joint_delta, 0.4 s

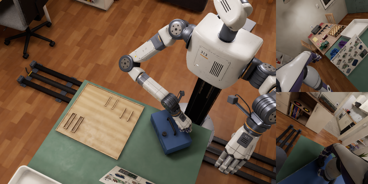R joints 40 33 -82 119 50 -53 -11, 306 34 112, 1 4 -100, -1 100 4, 27, tips 11 26 123, 24 67 125, 6 70 125, -10 42 57, -22 41 52. L joints 109 54 -66 104 82 -102 47, 523 258 602, 0 0 -100, -100 0 0, 96, tips 15 12 123, 21 -106 124, 4 -106 125, -13 -107 122, -28 -104 102. Torso joints 783. Base. Camera 954 171 1487, -42 -30 -86, -62 79 3

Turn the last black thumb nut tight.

R623434444364868424025501t503499501i499501500m500499500r500499507l501499505 L501499500500501499501500 B500500500
